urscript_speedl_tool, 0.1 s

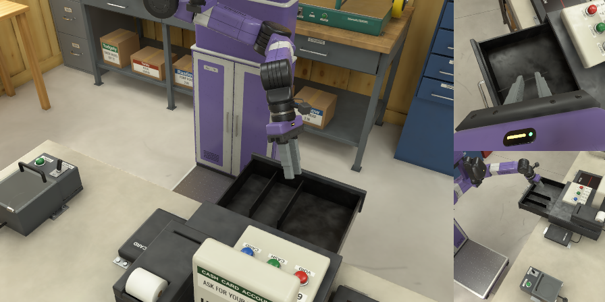R 189 761 887, 21 88 -43, -62 -23 -75, 28. Camera 923, 1 62 79, 100 -2 0

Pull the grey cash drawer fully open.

speedl(in_tool([-0.058, -0.175, -0.050, 0.09, -0.34, -0.38]), a=5)
rq_move(190)
